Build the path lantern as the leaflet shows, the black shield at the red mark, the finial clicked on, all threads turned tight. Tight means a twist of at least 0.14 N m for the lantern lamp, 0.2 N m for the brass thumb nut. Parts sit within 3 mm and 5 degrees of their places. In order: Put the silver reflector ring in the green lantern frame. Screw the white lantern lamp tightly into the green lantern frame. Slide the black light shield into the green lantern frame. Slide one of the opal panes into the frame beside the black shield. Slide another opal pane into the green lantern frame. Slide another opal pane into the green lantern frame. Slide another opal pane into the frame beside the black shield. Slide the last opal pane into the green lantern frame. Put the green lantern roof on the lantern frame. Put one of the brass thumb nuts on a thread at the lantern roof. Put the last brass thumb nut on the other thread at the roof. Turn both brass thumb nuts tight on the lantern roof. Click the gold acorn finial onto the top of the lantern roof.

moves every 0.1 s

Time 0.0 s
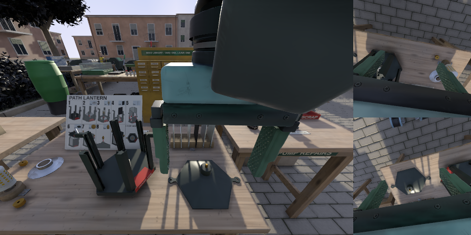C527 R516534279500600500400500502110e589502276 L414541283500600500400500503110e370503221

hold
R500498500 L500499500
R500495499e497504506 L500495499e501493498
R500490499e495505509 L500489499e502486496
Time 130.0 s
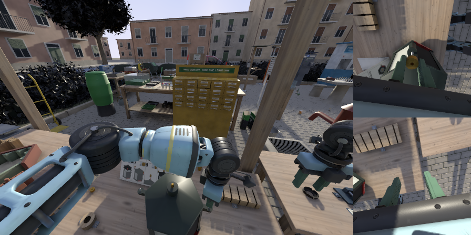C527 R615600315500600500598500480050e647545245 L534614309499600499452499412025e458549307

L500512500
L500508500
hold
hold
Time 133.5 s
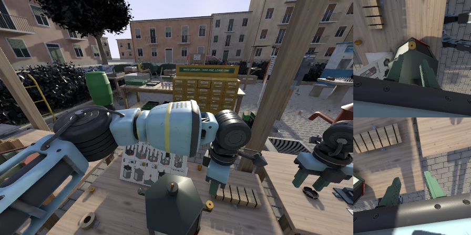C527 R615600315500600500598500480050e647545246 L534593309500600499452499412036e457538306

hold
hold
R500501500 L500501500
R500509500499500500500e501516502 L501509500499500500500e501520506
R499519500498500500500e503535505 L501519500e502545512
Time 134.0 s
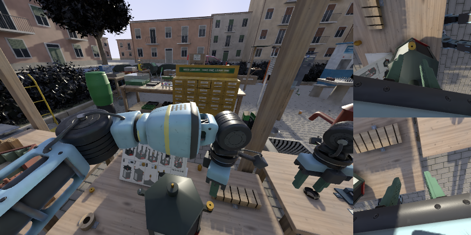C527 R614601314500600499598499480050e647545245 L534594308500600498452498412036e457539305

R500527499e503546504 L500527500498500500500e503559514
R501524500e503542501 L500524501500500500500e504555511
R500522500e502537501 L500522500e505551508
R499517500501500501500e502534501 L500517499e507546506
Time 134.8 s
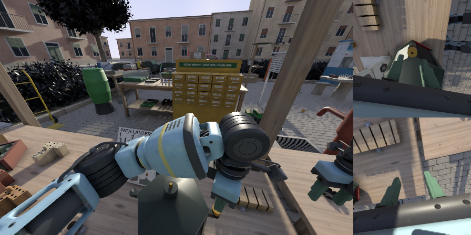C527 R614596303500600500598500480050e648557235 L534588297500600499453499412036e461559301

hold
hold
L499490500500500500514e499488501
L494478501e494474503
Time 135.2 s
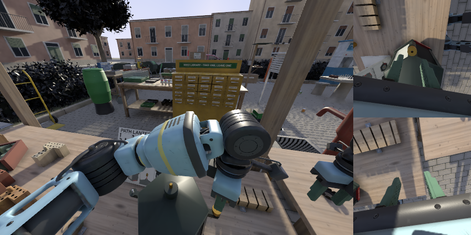C527 R614597303500600500598500480050e648557235 L533586297500600499453499412044e461558301

L479474506e476464506
L462478511500499500500e457461507
L450483515500498500500e444458503
L445489516500497500500e439460497
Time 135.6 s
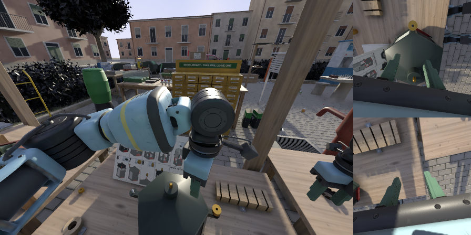C527 R614597303500600500598500480050e648557235 L516577302500600500454500411050e444541303

L444493517500497500500e440460490
L444497517499497500500e442475488
L444496517
L444500517499498500500
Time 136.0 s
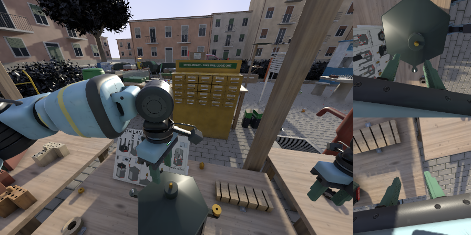C527 R614596303500600500598500480050e648557235 L491575310500600500458500409050e418530298

L444501517500497501500
L445504517
R500500500 L445507516500498500500
L445509516500497500500e459510477
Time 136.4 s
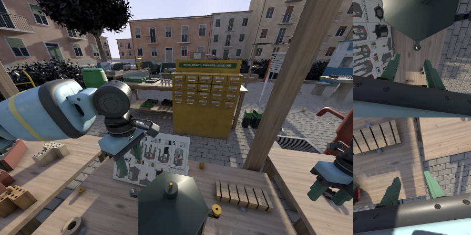C527 R614596303500600500598500480050e648557235 L466577317500600500461500408050e398535290

L445511517500497500500e463510476
L446514517500498500500e467511476
L447517517500498501500e471513477
L448517517500497501500e474512477
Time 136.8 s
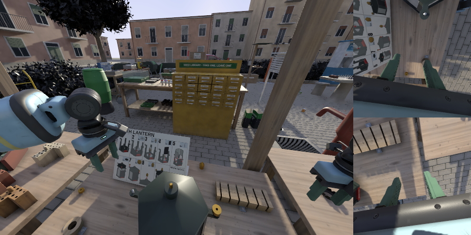C527 R614597303500600500598500480050e648557235 L442584324500600500465500407050e383540279

L448520516500497500500e477510477
L448522516
L449524516501498500500
L450526515500497501500
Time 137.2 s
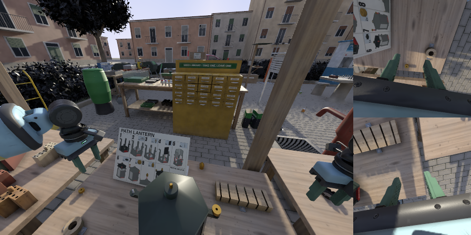C527 R614597303500600500598500480050e648557236 L419595331500600500468500405050e374546270

L451526515500497501500
L451528516501498500500
L452530515501498500500
L455533514500498500500
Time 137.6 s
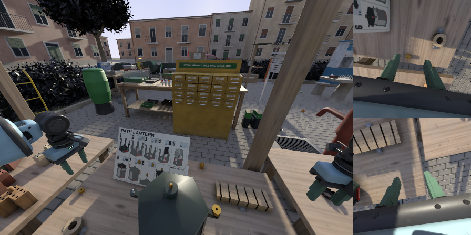C527 R614597303500600500598500480050e648557236 L398607337500600500471500404050e371551265

L459538513500498500500
L463543512501498501500
L469548510501498501500
L475551509
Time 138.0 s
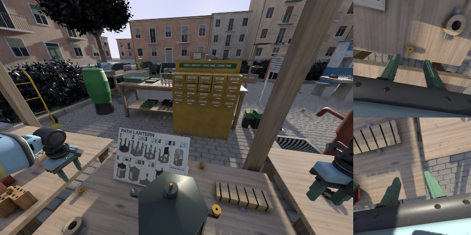C527 R614597303500600500598500480050e648557236 L382627342500600500474500403050e371558266

L483551507
L490548505501499500500e508516508
L496538503e507512507
L498526501
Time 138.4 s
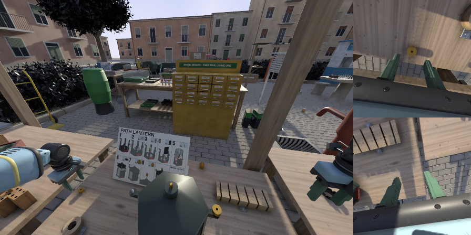C527 R614596303500600500598500480050e648557235 L378645343500600500475500403050e375564269

L500513501
hold
L501500500
hold
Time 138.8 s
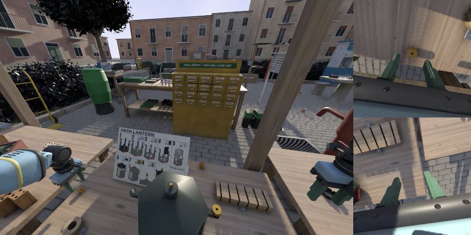C527 R614596303500600500598500480050e648557235 L378647343500600501475501403050e376566270

L500502500500500500492
L501512500499500500500
L501523500
L501527501
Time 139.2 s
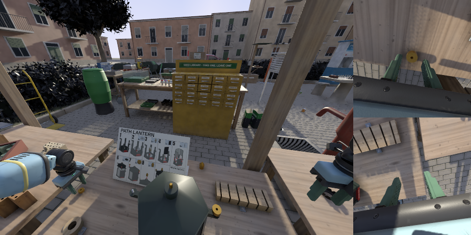C527 R614597303500600500598500480050e648557235 L378654343500600500475500403042e378568271

L500524501
L500514500
L500505500
hold
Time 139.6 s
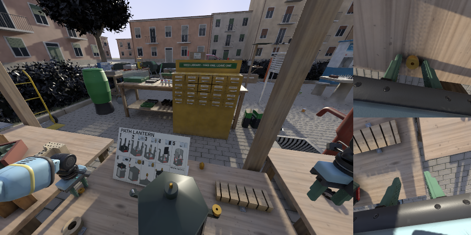C527 R614596303500600500598500480050e648557235 L378659343500600500475500403042e380572273

L500500500500500500477
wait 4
L500500500500500500494
hold
hold
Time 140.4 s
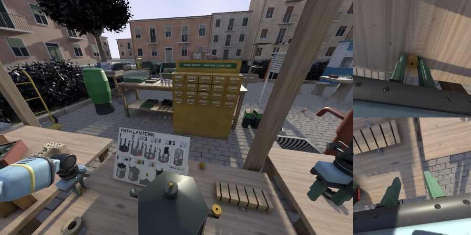C527 R614597303500600500598500480050e648557235 L378659343500600500475500403024e380572273

L500488499
L502476499
L510465496
L520460492500499500500e486478490
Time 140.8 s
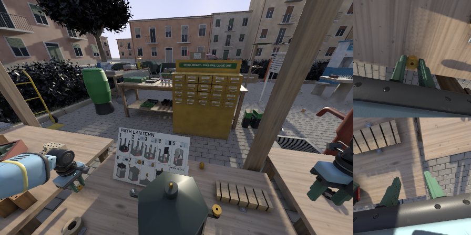C527 R614596303500600500598500480050e648557235 L380650342500600500475500403024e376568270

L528456489e486477488
L534455487499499499500e489480489
L536455486499498499500
L537454486
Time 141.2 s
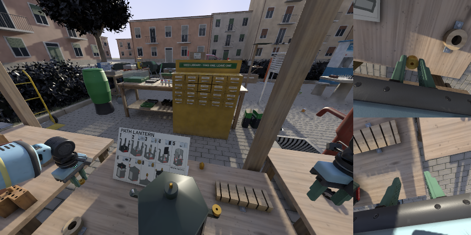C527 R614597303500600500598500480050e648557235 L394631338500600500477500403024e371559265

L538456485499499500500
L539457485499498500500
L541459485
L544461485e506486510
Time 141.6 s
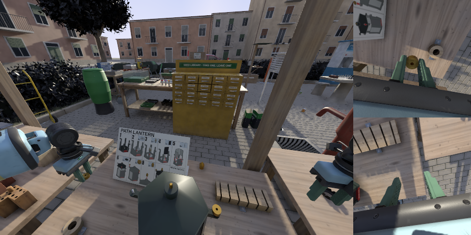C527 R614597303500600500598500480050e648557235 L411612331500600500479500402024e371554265

L545465484500499500500e508486512
L547468483500498500500e510488514
L549472482499498499500e514490518
L552477481499498500500e518491522
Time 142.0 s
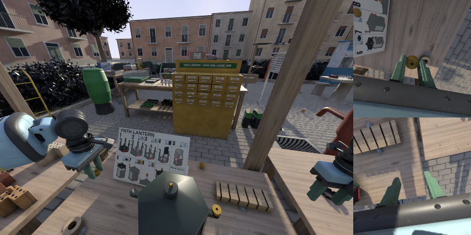C527 R614597303500600500598500480050e648557235 L432597324500600500481500402024e375548272

L554483480e521492524
L554488480500499500500e526492526
L552492481e527493525
L548496483500498499500e527496523
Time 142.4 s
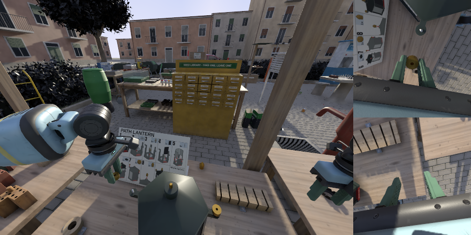C527 R614596303500600500598500480050e648557235 L455591315499600500483500401024e386544283

L536502487e523500518
L523506491e515500511
L511505496
hold
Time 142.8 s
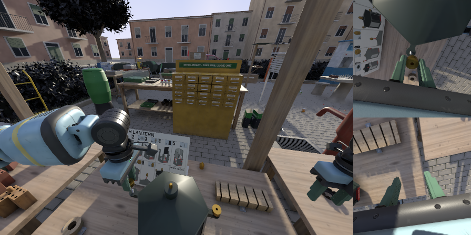C527 R614597303500600500598500480050e648557235 L467593311500600500484500401024e393544288

L500500500
hold
L500501500
L499506502
L498512502
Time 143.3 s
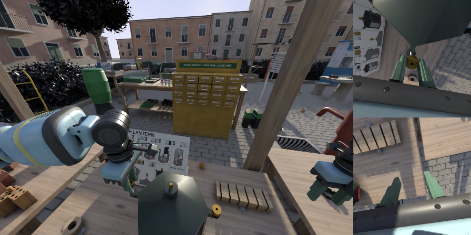C527 R614597303500600500598500480050e648557235 L467594312500600500484500401024e393545288

L498514501
L499513500
L500507501
L500502500
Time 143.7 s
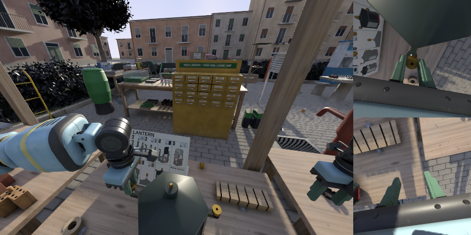C527 R614597303500600500598500480050e648557235 L466599312500600500484500401024e393547288

hold
L500500500
hold
L500502500
L500505500
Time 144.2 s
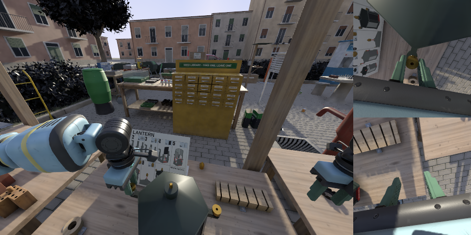C527 R614597303500600500598500480050e648557235 L466600312500600500484500401024e393548288

L500506500
L500505500
L500505500
L500506500
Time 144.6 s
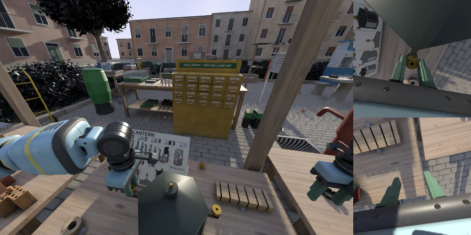C527 R614597303500600500598500480050e648557235 L466602312500600500484500401024e393549288

L500506500
hold
hold
L500500500
hold
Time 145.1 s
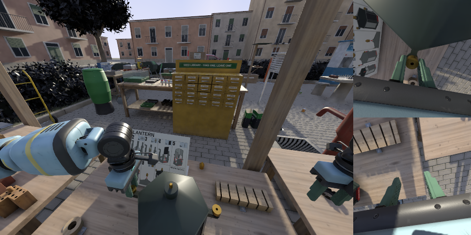C527 R614597303500600500598500480050e648557235 L466602312500600500484500401024e393549288

hold
hold
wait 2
R498489500500497500496
R494478500500491500500
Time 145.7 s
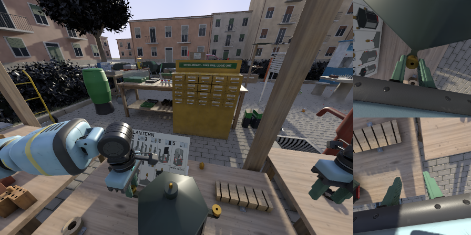C527 R614593303500600500599500484046e648557236 L466603312500600500484500401024e393549288

R486479499500478500500
R478485498499465500500
R473489499499459500500
R472491499500457500500
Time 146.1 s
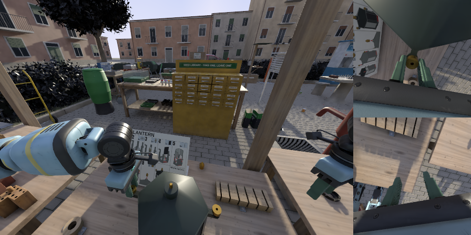C527 R604587302501600500593499536046e646557242 L466603312500600500484500401024e393549288

R472493498500457501500
R473493498499457501500e495496515
R472493498499456500500e494491517
R472494498500456500500e493491517
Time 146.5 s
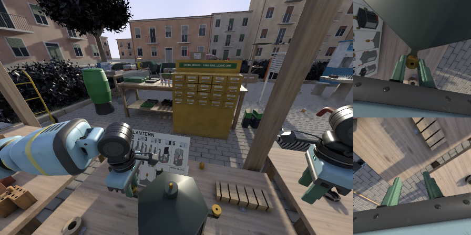C527 R592584301501600500551499586046e643556249 L466603312500600500484500401024e393549288

R472496498500456500500e493491516
R472496499500456501500e492490517
R473497499499457501500e492491517
R473499498499457500500e491495518
